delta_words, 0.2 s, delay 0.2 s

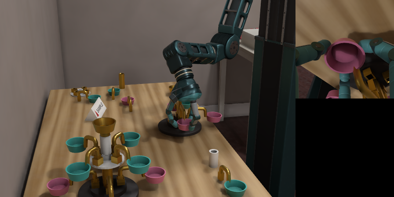R 119 523 1200, 0 100 1, -47 -1 88, 47, tips 0 -32 152, 28 16 152, -28 16 152. Base. Camera 598, -1 34 94, 100 2 0

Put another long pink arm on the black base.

R down 7 tipaway 1 cw 1 close 14t500513496i482491493m519490492 B500500500
